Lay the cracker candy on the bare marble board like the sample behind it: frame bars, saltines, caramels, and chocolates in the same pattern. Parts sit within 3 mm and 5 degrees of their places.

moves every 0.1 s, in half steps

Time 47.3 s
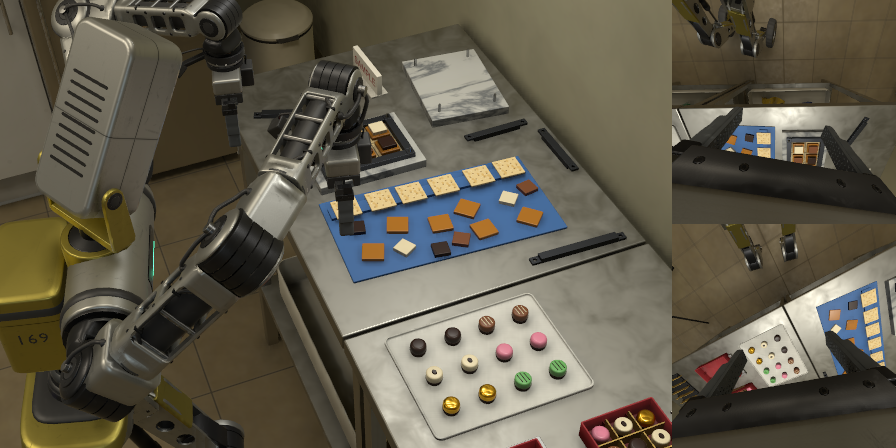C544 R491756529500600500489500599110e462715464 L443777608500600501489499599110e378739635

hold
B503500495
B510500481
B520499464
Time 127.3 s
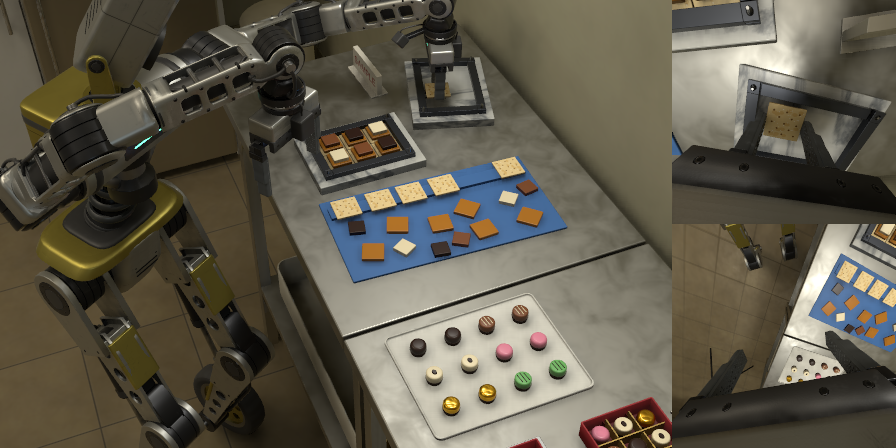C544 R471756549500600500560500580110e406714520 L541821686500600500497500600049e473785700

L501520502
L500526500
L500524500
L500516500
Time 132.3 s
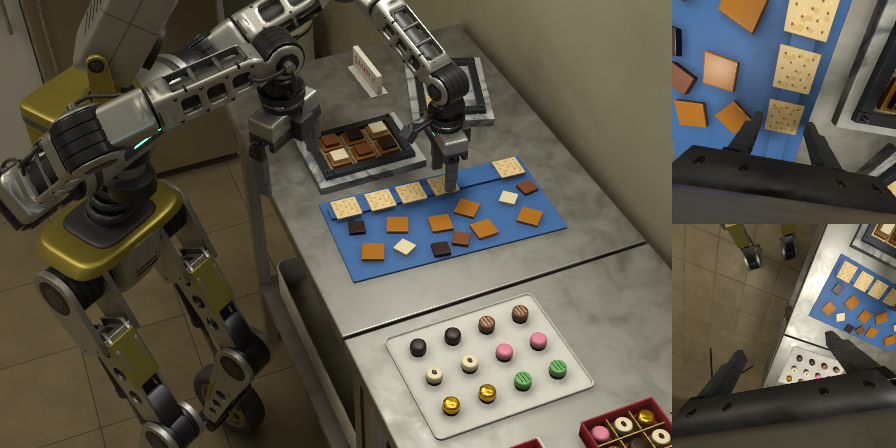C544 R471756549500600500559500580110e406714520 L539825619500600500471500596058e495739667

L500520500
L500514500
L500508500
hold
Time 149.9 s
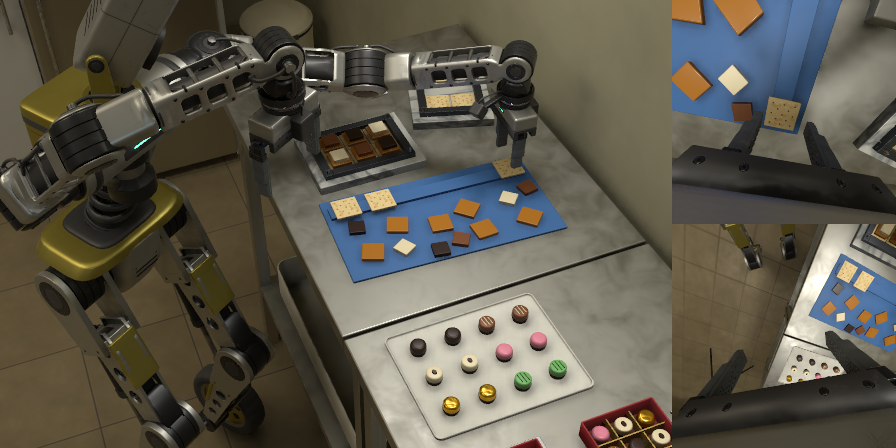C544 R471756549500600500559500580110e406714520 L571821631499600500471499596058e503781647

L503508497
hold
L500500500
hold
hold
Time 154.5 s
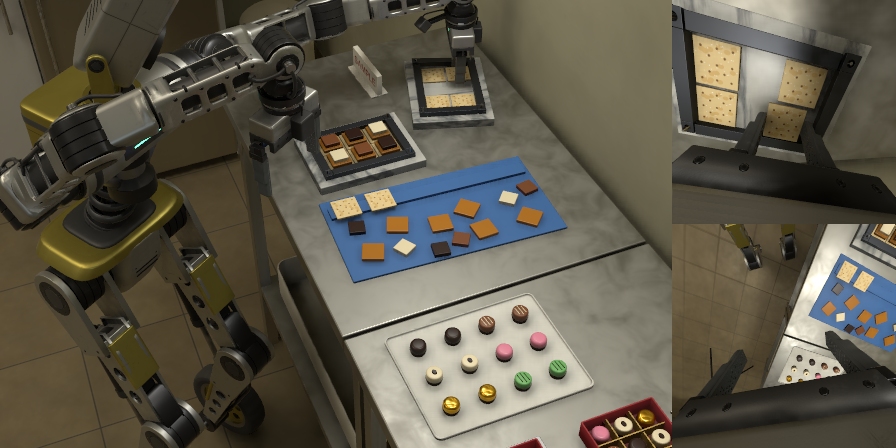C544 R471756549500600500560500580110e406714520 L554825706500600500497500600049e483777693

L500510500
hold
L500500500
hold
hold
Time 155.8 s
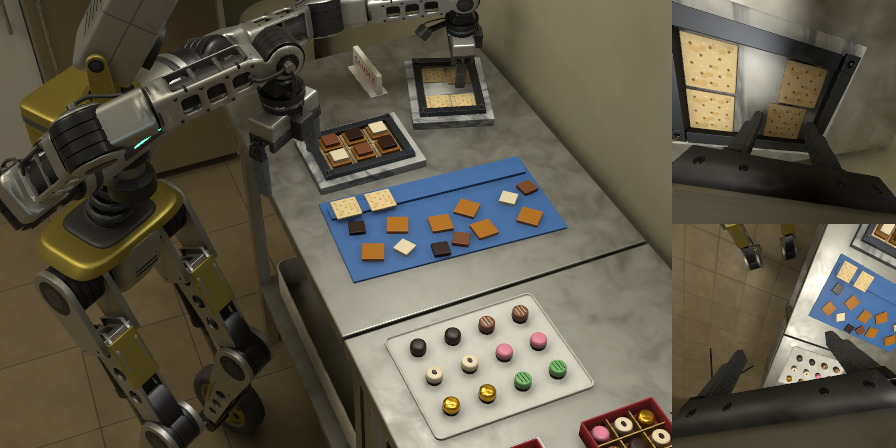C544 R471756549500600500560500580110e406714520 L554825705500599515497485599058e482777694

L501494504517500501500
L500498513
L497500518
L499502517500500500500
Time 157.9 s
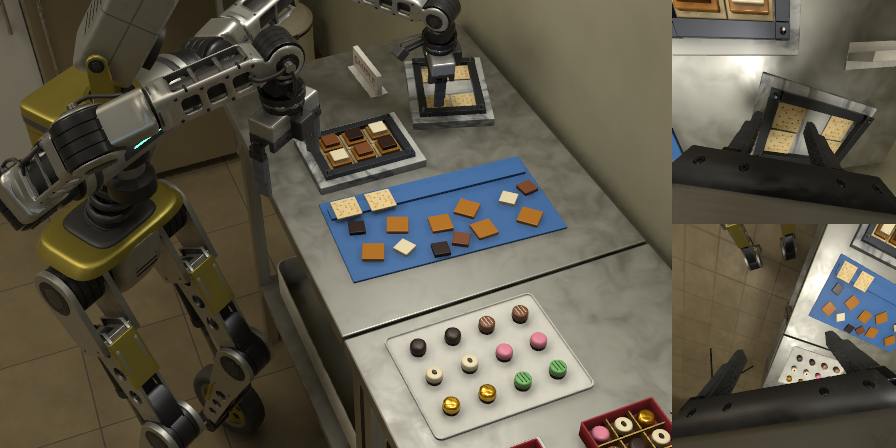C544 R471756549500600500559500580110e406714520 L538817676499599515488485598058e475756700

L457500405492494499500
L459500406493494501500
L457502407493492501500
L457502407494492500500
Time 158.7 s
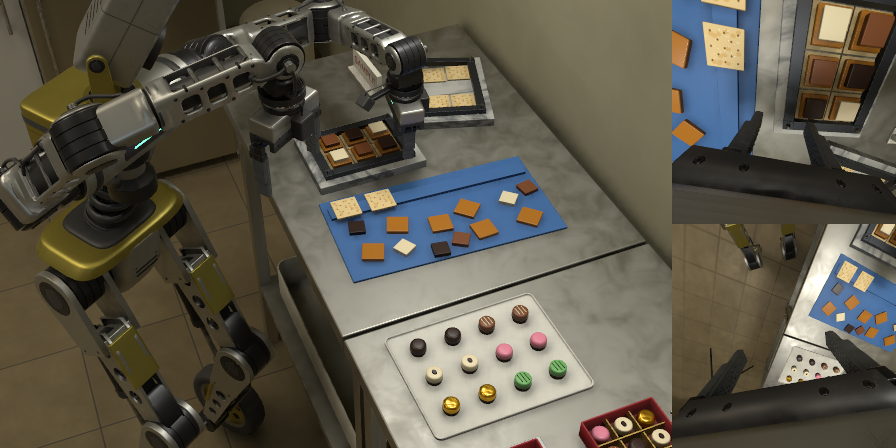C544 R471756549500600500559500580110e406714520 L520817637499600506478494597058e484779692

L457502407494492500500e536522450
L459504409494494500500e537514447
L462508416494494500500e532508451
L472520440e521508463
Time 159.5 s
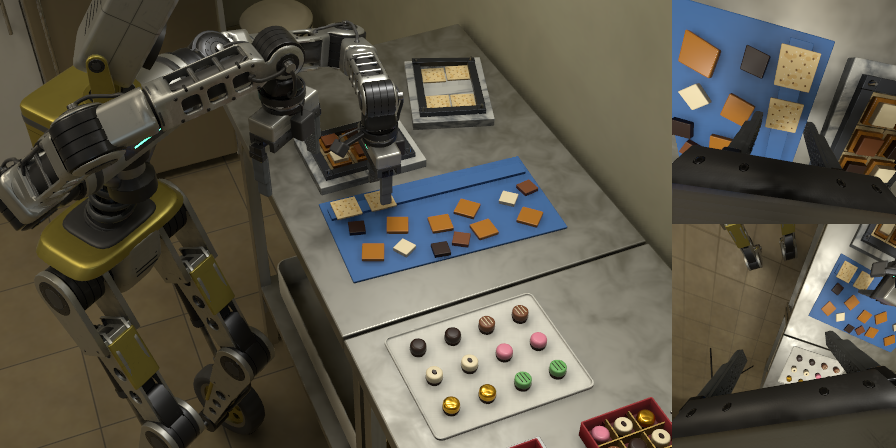C544 R471756549500600500559500580110e406714520 L508823610500600500471500596058e492785678

hold
hold
L500510500
L500520500
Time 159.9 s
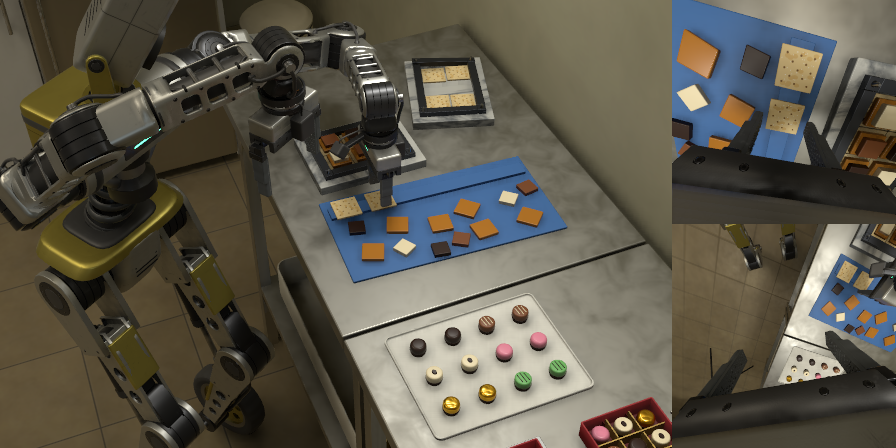C544 R471756549500600500559500580110e406714520 L508824610500600500471500596058e492786678

L500522500
L500520500
L500516500
L500508500
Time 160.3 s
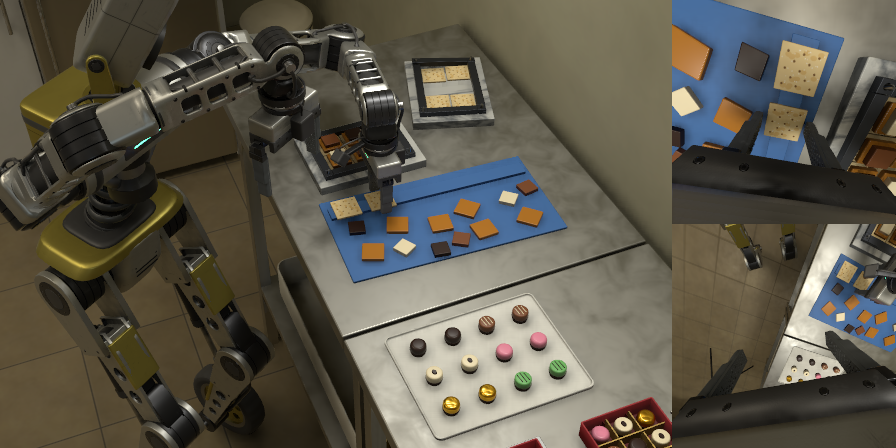C544 R471756549500600500560500580110e406714520 L508828609500600500471500596058e492787678

L500504500
hold
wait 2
L500500500500498500496
hold
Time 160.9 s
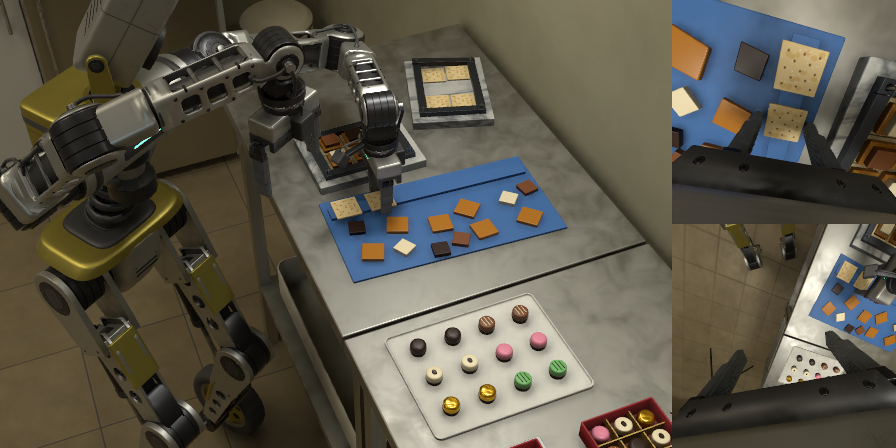C544 R471756549500600500560500580110e406714520 L508828609500600500470500596058e492787678

hold
L500500500500500500496
hold
L500500500500502500496
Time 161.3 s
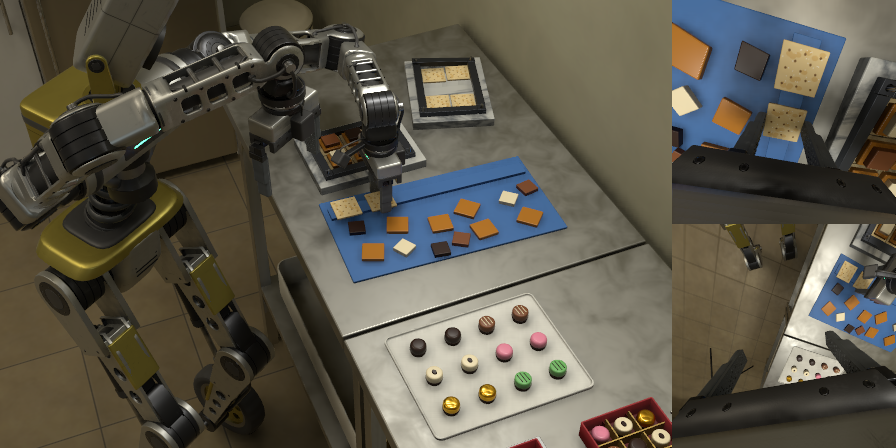C544 R471756549500600500560500580110e406714520 L508828609500600500470500595050e491787678

hold
hold
L500492500
L500482500
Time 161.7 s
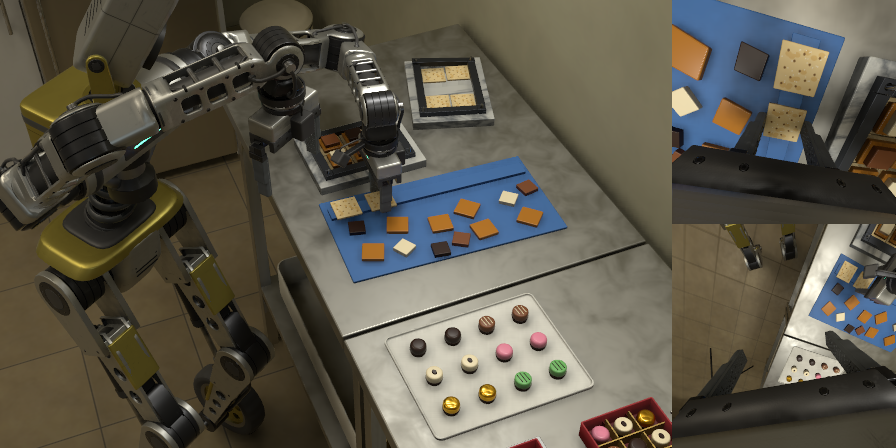C544 R471756549500600500559500580110e406714520 L508828610500600500471500596049e492787678

L501466504
L505446515
L514448541500502500500
L529472573500506500500
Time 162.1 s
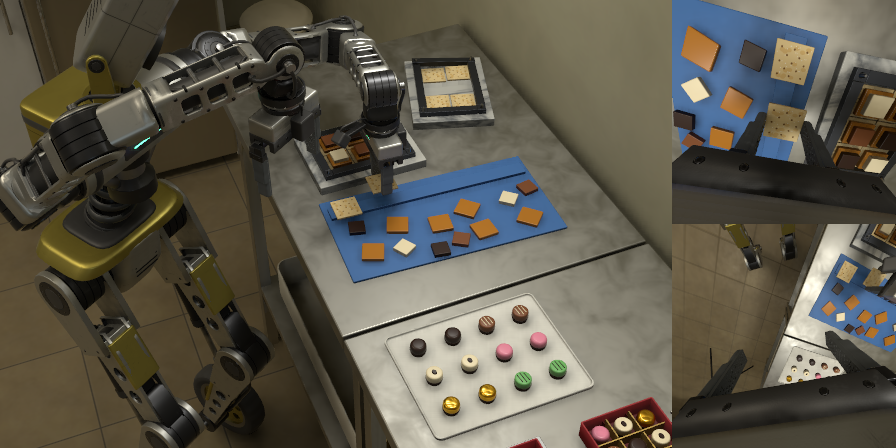C544 R471756549500600500560500580110e406714520 L509818614501600500472500596049e491783681

L537492595500508503500
L539498601500510500500
L539498601500510500500
L538498602500510500500
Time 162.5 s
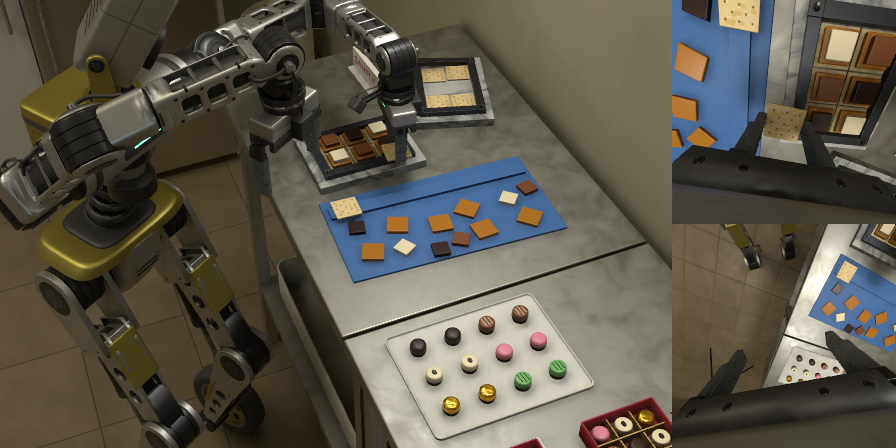C544 R471756549500600500559500580110e406714520 L517817633500600500478500597049e480769697

L539500604500508500500
L538500602502508499500
L538500602502510499500e466464519
L539502601500510500500e472474514
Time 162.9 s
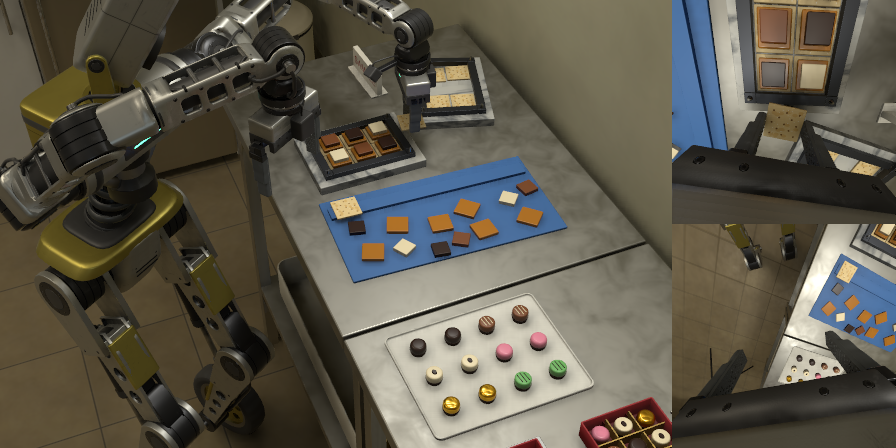C544 R471756549500600500560500580110e406714520 L526817658500600500485500599049e471757703

L539500601500510500500e481480509
L539500604502510499500
L539500601502510499500
L537502601502508499500
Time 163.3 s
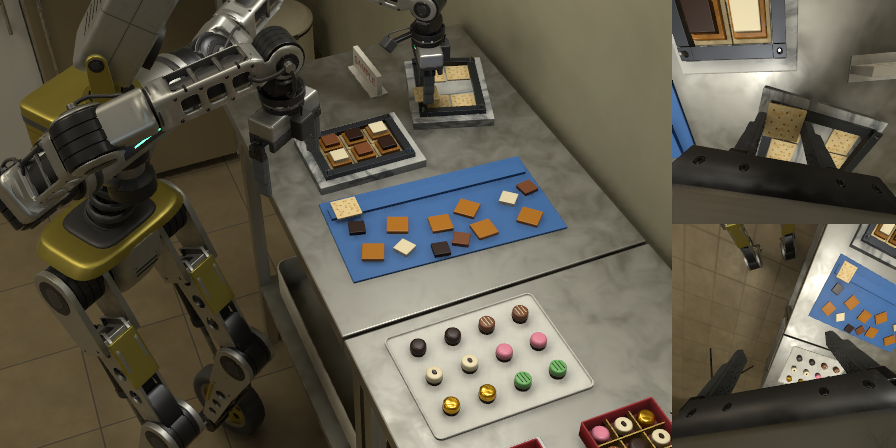C544 R471756549500600500559500580110e406714520 L535817681500600500492500600049e468754705

L532510586500508500500
L526520564500506500500
L514528538503504500500
L505530515
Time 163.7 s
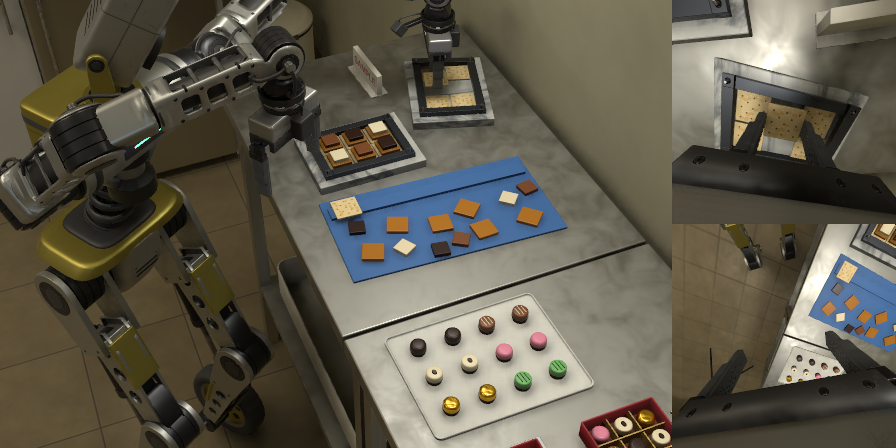C544 R471756549500600500560500580110e406714520 L541821695500600500497500600049e470756704

L501524502
L502518499
L502512499
L499508498
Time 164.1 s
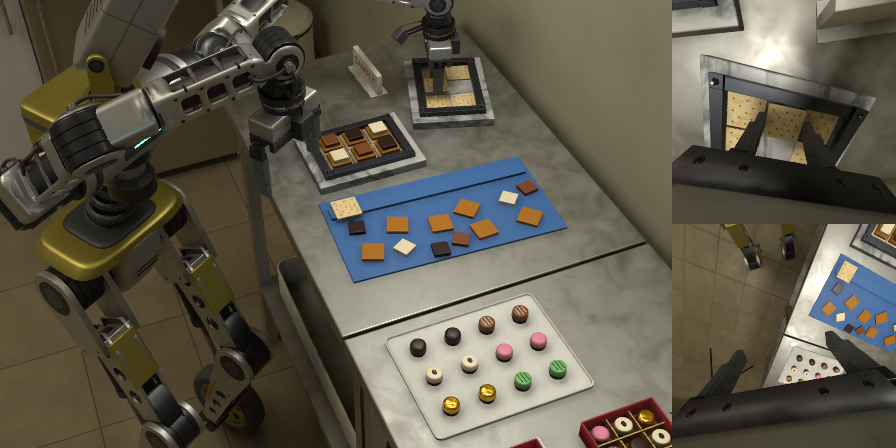C544 R471756549500600500560500580110e406714520 L541825696500600500497500600049e471757703

L499504498
hold
hold
hold
L500500500500500500510
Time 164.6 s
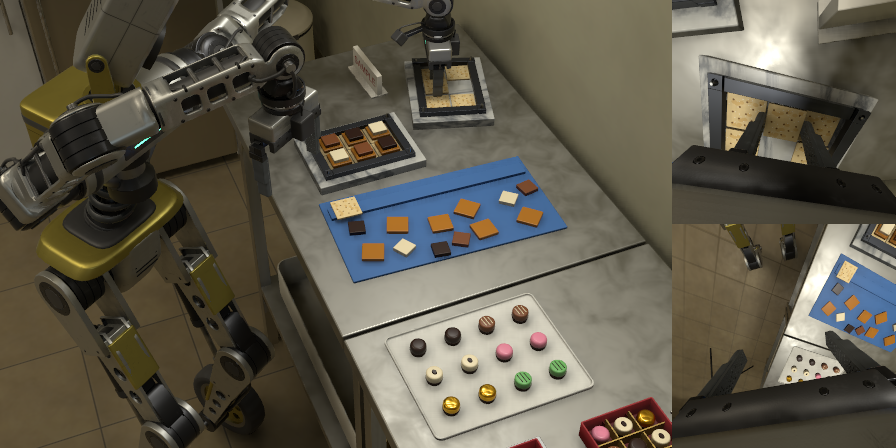C544 R471756549500600500559500580110e406714520 L541826696500600500497500600051e471757703

L500500500500500500505
hold
hold
L500494500
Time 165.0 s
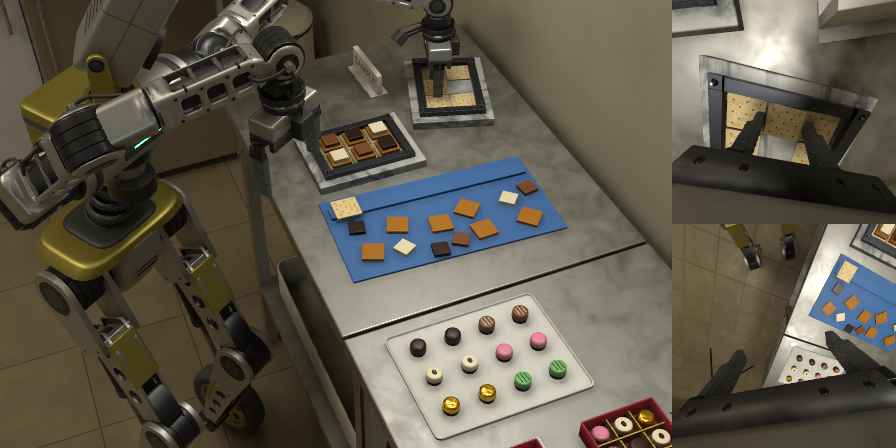C544 R471756549500600500559500580110e406714520 L541826696500600500497500600054e471757703

L500484500
L495470491500504500500
L486460475499510498500
L474466454500520500500
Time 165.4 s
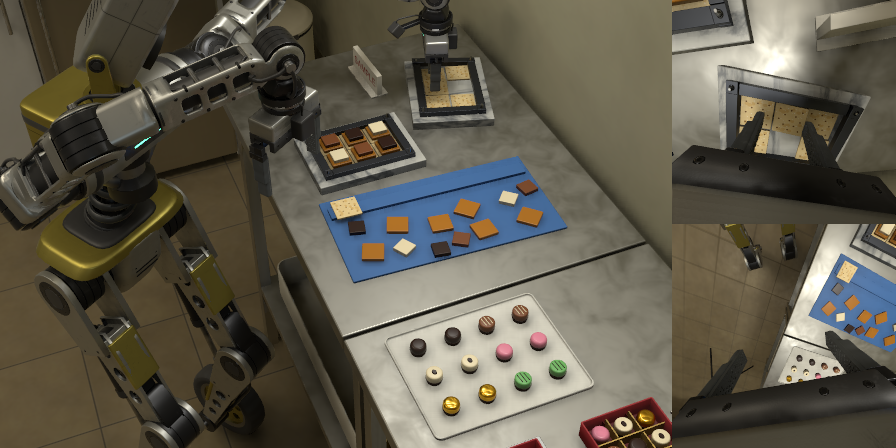C544 R471756549500600500559500580110e406714520 L539819692500600500502500600054e469755704

L464482431500528500500
L458496417500532500500
L454500416498534501500
L454500416498536501500
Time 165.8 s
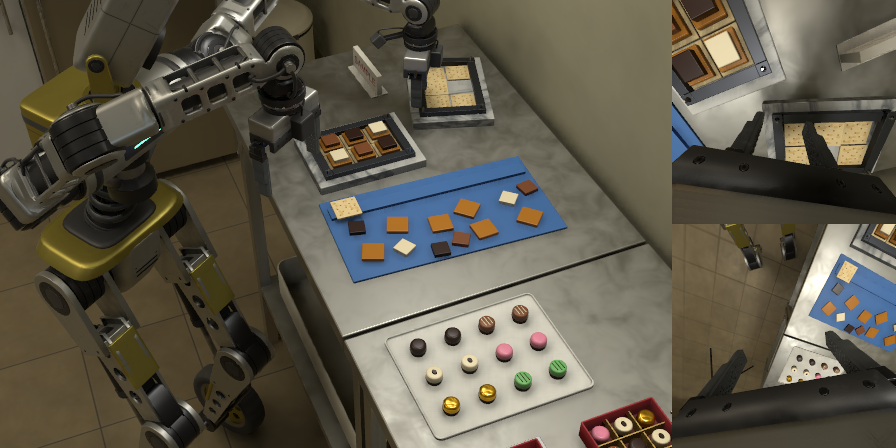C544 R471756549500600500560500580110e406714520 L529817674500600500527500596054e465751705

L454500416500536500500
L454500416500534500500
L454500416498534501500
L455500414498534501500
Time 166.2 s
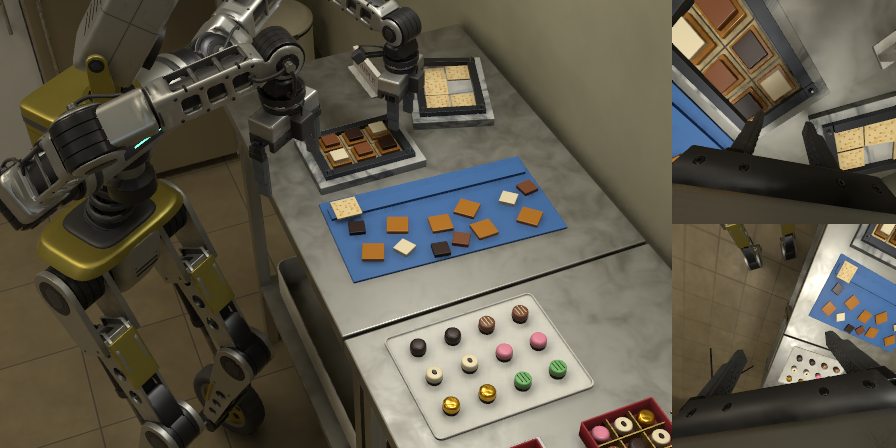C544 R471756549500600500560500580110e406714520 L519817655500600500552500585054e467752705

L457500416498534501500
L455502417498534501500
L454502416500534500500
L454500416500534500500
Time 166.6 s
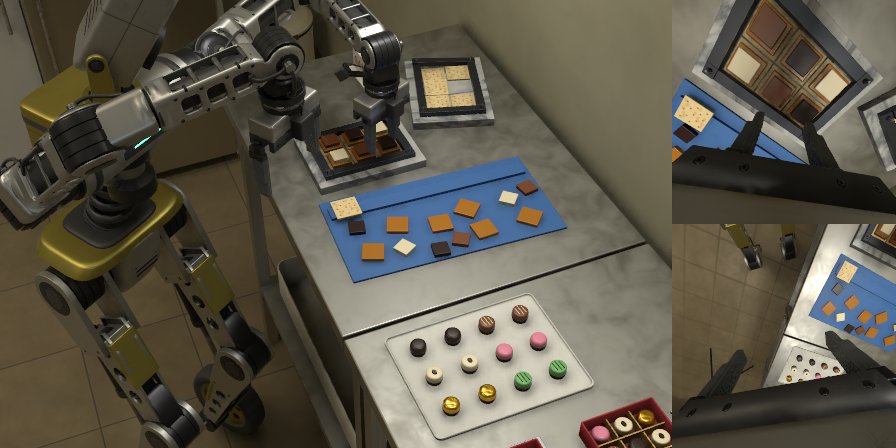C544 R471756549500600500559500580110e406714520 L509817637501600500573499569054e474760701

L455500414500534500500
L457500416500536500500
L455500417498536501500
L454502416498534501500e552564426
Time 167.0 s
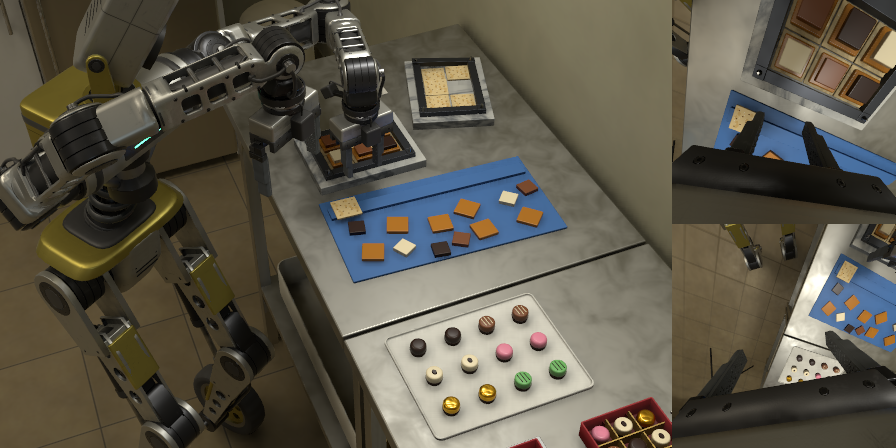C544 R471756549500600500560500580110e406714520 L499817618500600500588500547054e486777690

L455504417500532500500e550546417
L464512431500528500500e538528430
L476528457500518500500
L487530479500510500500
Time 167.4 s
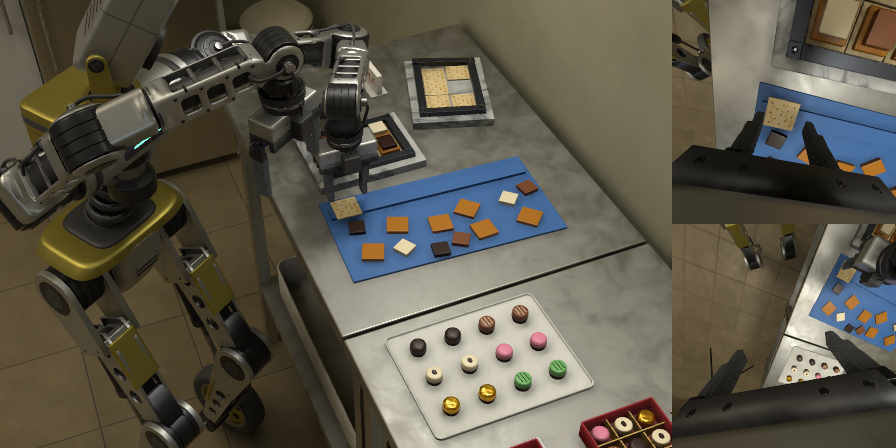C544 R471756549500600500559500580110e406714520 L492822605501600500595499531054e494785675

L495516491
L500504497
hold
hold
L500500500
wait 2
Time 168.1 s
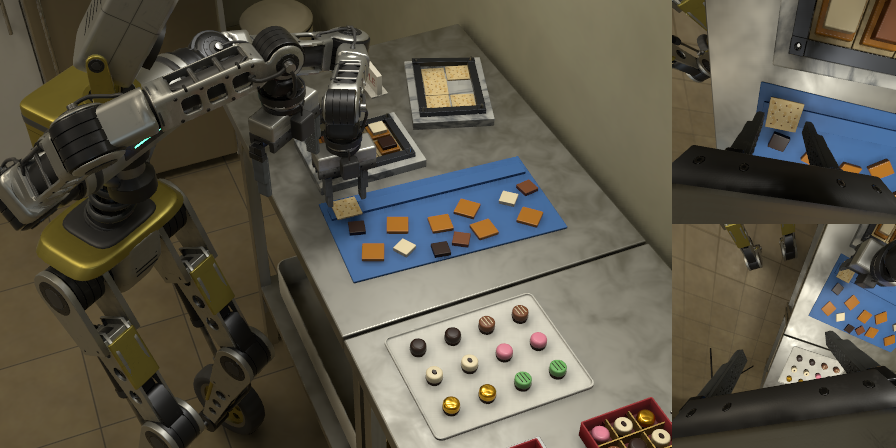C544 R471756549500600500559500580110e406714520 L492823605500600500595500530054e494786674

L498510501500500500504
L498520501
L500522500
L500520500
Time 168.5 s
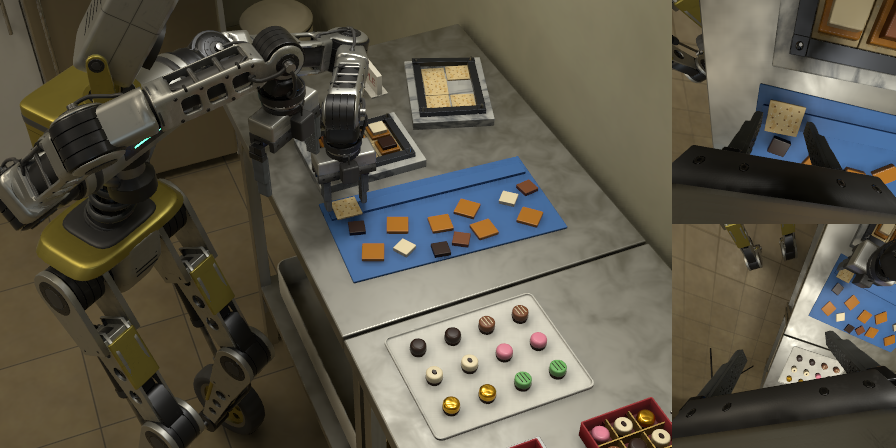C544 R471756549500600500560500580110e406714520 L491826605500600500596500530058e493787675

L501514502
L500508500
L500504500
hold
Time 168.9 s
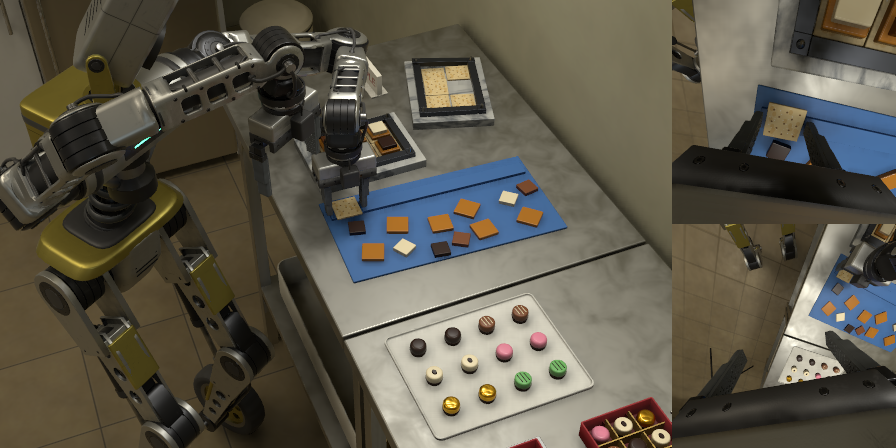C544 R471756549500600500560500580110e406714520 L491828605500600500595500530058e493787676

hold
L500500500500500500496
hold
L500500500500500500496
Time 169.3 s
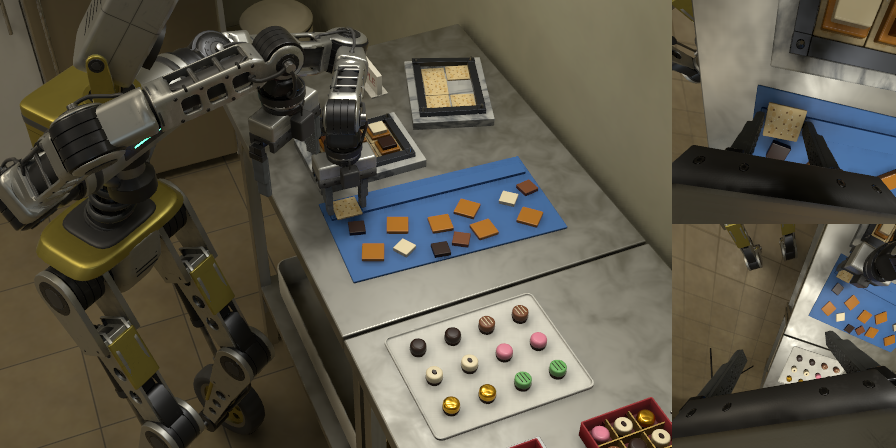C544 R471756549500600500559500580110e406714520 L491828605500600500595500530050e493787676

hold
L500500500500500500496
hold
L500498500
L500488500500500500496
L501474502
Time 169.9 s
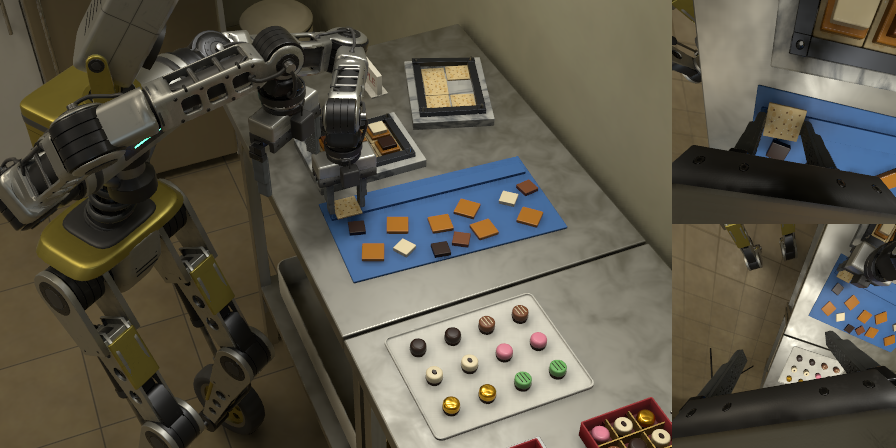C544 R471756549500600500559500580110e406714520 L492827605500600500595500530049e493787675

L505458509498498501500
L514446519500492500500
L531460545500482500500
L547480570501472502500
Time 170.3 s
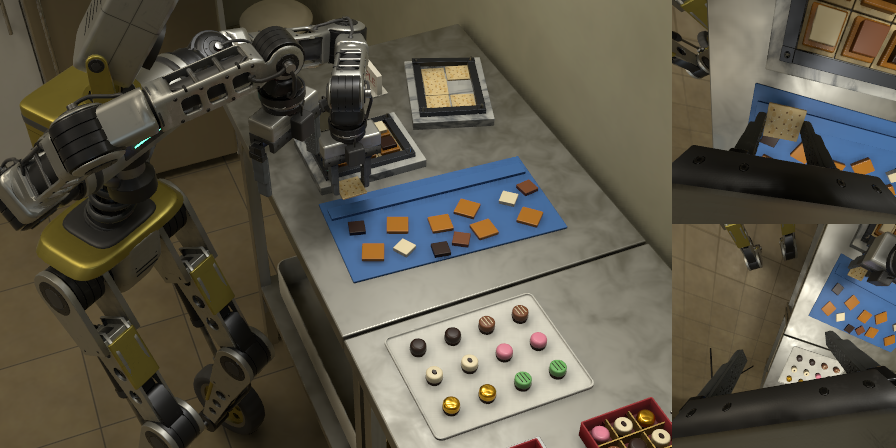C544 R471756549500600500560500580110e406714520 L495818610500600500593500536049e492782680

L556494584501466502500
L559500587500464500500
L559500587500464500500
L559500587502464499500
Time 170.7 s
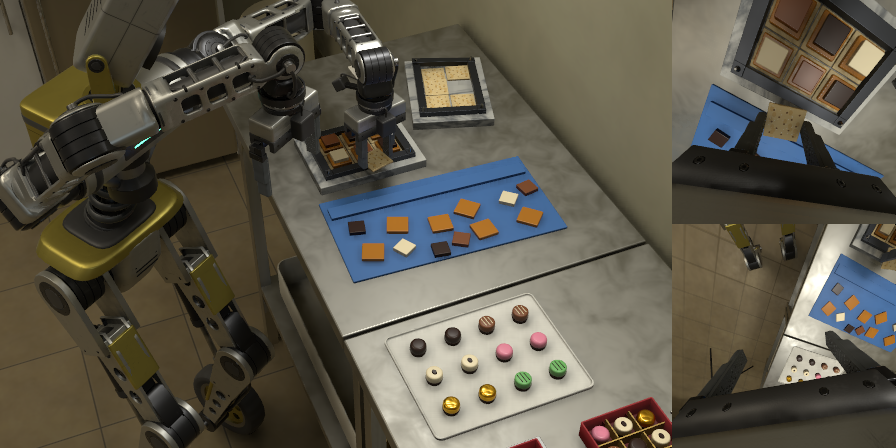C544 R471756549500600500559500580110e406714520 L508817629499600500580501560049e481770695

L559500587500464497500
L558500585500466500500
L560500585500466500500
L560502585502464499500
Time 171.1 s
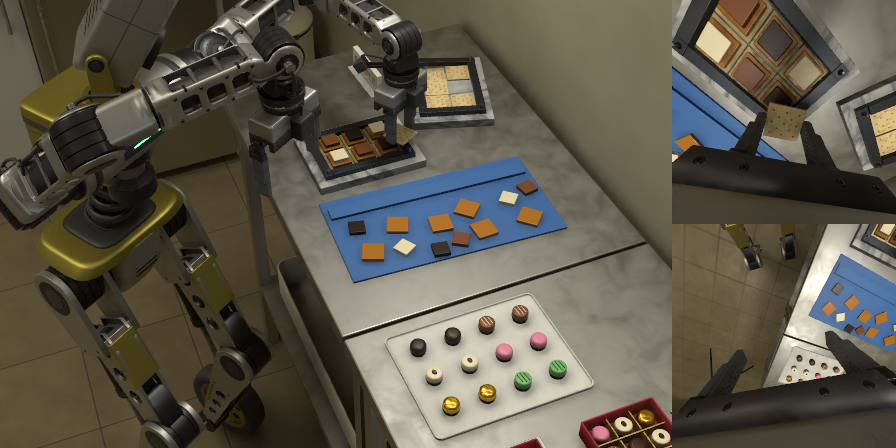C544 R471756549500600500560500580110e406714520 L521817648499600500561501579049e473760702

L558500585502464499500e488494508
L556500586500466500500e491498505
L559500587500466500500
L559500587502464499500
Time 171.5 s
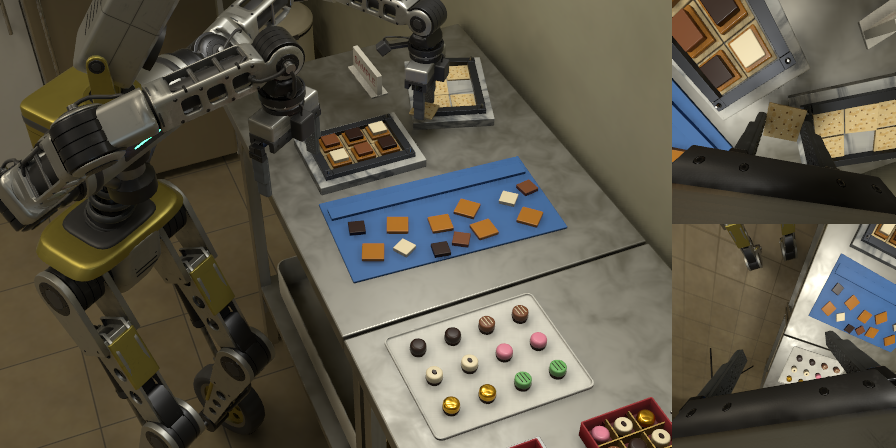C544 R471756549500600500559500580110e406714520 L534817667499600499538501593049e472759703

L559500584502464499500
L559500584502466499500
L559502584502466499500
L558504579502468499500
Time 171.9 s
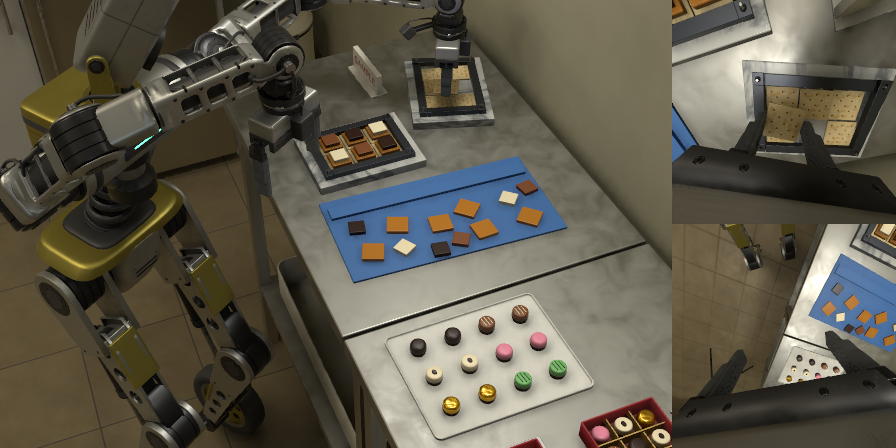C544 R471756549500600500559500580110e406714520 L545817684500600500515500599049e476764700

L545514561500474500500
L530526540501482502500
L514528519503492500500
L504526505502498499500
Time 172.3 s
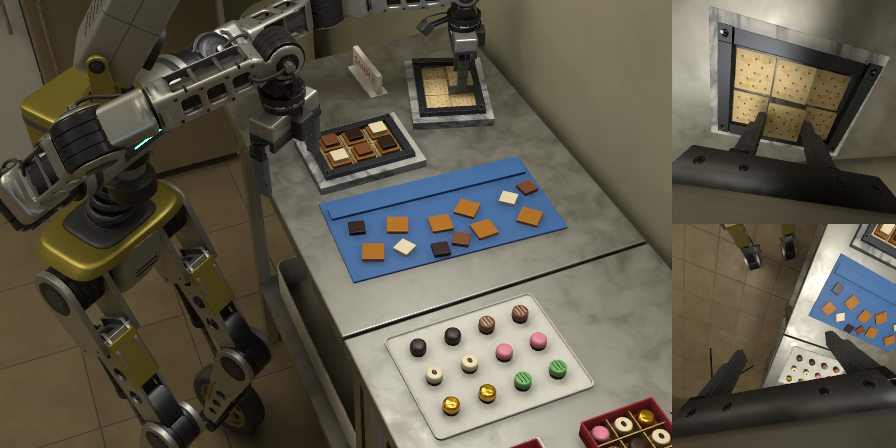C544 R471756549500600500559500580110e406714520 L554822696499600500497500600049e482771695

L500522500
L502516499
L500510497
L500506497
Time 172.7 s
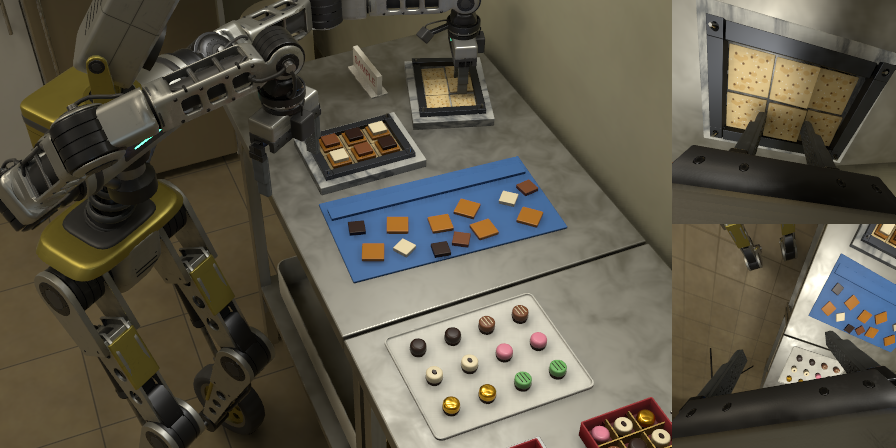C544 R471756549500600500560500580110e406714520 L554825696500600500497500600049e482771695

L500502500
hold
hold
L500500500500500500510
